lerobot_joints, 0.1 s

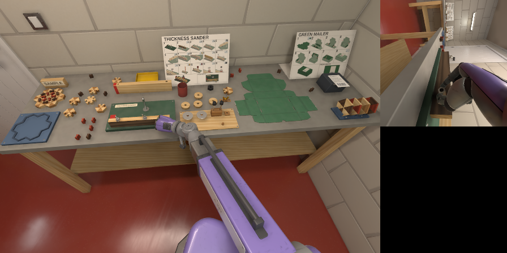R joints -40 73 67 79 -32 -141, 520 532 44, 62 47 -63, -40 88 26, 0, tips 14 33 122, 16 62 122, 7 33 80, -8 30 72, -17 31 63. Torso joints 649. Base. Camera 26 197 781, 57 20 -80, 33 -94 0
{"j1.pos": -40.4, "j2.pos": 73.4, "j3.pos": 67.5, "j4.pos": 78.5, "j5.pos": -32.1, "j6.pos": -140.6, "grip.pos": 0, "thumb_x.pos": 13.8, "thumb_y.pos": 32.9, "thumb_z.pos": 121.7, "index_x.pos": 16.2, "index_y.pos": 61.6, "index_z.pos": 121.9, "middle_x.pos": 6.5, "middle_y.pos": 32.8, "middle_z.pos": 79.5, "ring_x.pos": -8.3, "ring_y.pos": 29.7, "ring_z.pos": 71.9, "little_x.pos": -17.1, "little_y.pos": 30.6, "little_z.pos": 63.1, "t1.pos": 648.7, "forward.pos": 0.0, "left.pos": 0.0, "turn_left.pos": 0.0}

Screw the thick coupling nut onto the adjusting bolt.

{"j1.pos": -37.1, "j2.pos": 67.1, "j3.pos": 81.7, "j4.pos": 111.8, "j5.pos": -43.5, "j6.pos": -158.6, "grip.pos": 0, "thumb_x.pos": 15.3, "thumb_y.pos": 38.5, "thumb_z.pos": 120.4, "index_x.pos": 16.6, "index_y.pos": 59.1, "index_z.pos": 121.3, "middle_x.pos": 6.5, "middle_y.pos": 32.7, "middle_z.pos": 76.5, "ring_x.pos": -8.3, "ring_y.pos": 28.7, "ring_z.pos": 67.9, "little_x.pos": -16.6, "little_y.pos": 30.4, "little_z.pos": 62.7, "t1.pos": 648.7, "forward.pos": 0.0, "left.pos": 0.0, "turn_left.pos": 0.0}
